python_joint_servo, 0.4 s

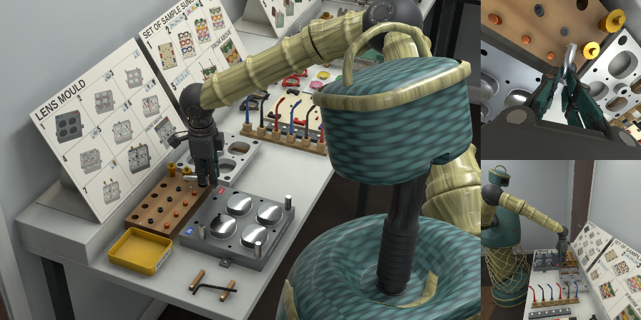R joints 123 16 41 90 -61 -59 -2, 837 -80 81, 6 -11 -99, 81 -57 11, 15. Torso joints 585. Base. Camera -404 477 1115, 72 -37 -59, -47 -88 -1
arm.servo_j([2.141, 0.287, 0.708, 1.579, -1.057, -1.032, -0.032])
arm.gripper.move(0.015)
torso.move(0.585)
base.move(0.000, 0.000, 0.000)

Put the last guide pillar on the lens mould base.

arm.servo_j([2.124, 0.378, 0.742, 1.599, -1.040, -1.071, -0.294])
arm.gripper.move(0.000)
